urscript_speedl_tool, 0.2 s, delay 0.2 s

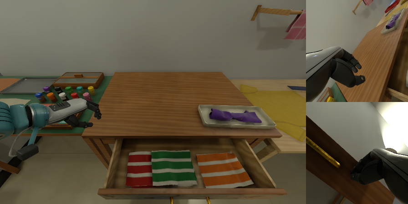R 261 559 40, 0 50 87, 0 -87 50, 0, tips 15 41 124, 21 51 125, 4 49 125. L -216 322 259, 20 94 28, -55 34 -76, 20, tips 15 -29 124, 21 -64 125, 4 -64 125. Base. Head 0 42. Camera 1308, 0 67 74, 100 0 0

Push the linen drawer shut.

speedl(in_tool([0.000, 0.001, -0.002, 0.00, 0.00, 0.00]), a=5) # right
rq_move(255) # right
set_thumb([0.000, 0.000, 0.000]) # right
set_index([0.000, 0.000, 0.000]) # right
set_middle([0.000, 0.000, 0.000]) # right
speedl(in_tool([0.000, 0.000, 0.000, 0.00, 0.00, 0.00]), a=5) # left
rq_move(201) # left
set_thumb([0.000, 0.000, 0.000]) # left
set_index([0.000, 0.000, 0.000]) # left
set_middle([0.000, 0.000, 0.000]) # left
set_base([0.000, 0.000, 0.00])
set_head([0.00, 0.00])
